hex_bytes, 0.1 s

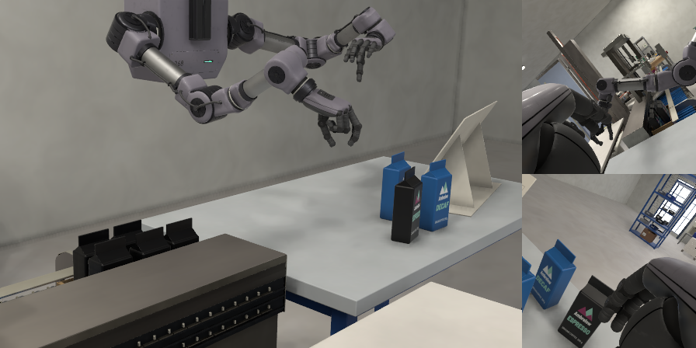R 203 324 1658, 24 97 6, 92 -21 -34, 32, tips 15 23 124, 23 71 125, 5 70 125, -11 40 66, -27 38 60. L 295 201 2183, -26 82 -50, 39 57 73, 96, tips 15 12 123, 26 -106 124, 5 -106 125, -16 -106 122, -40 -102 103. Base. Camera 1354, 1 24 97, 100 -3 0

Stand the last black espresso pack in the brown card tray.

81280B808800800800A96800800800800800800800800800800800800800800800800800800800800800000800800800800800800800800800800800800800800800800800800
